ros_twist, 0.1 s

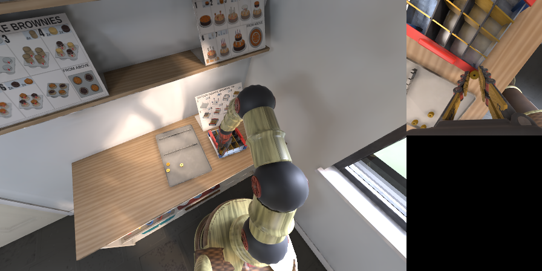R 552 6 906, -1 0 -100, -60 -80 0, 23. Base. Camera 52 185 1866, 56 -5 -83, -9 -100 0

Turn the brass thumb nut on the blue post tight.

twist: {linear: {x: 0.000, y: 0.000, z: 0.000}, angular: {x: 0.00, y: -0.01, z: -2.18}}
gripper: {position: 0.017}
cmd_vel: {linear: {x: 0.000, y: 0.000}, angular: {z: 0.00}}
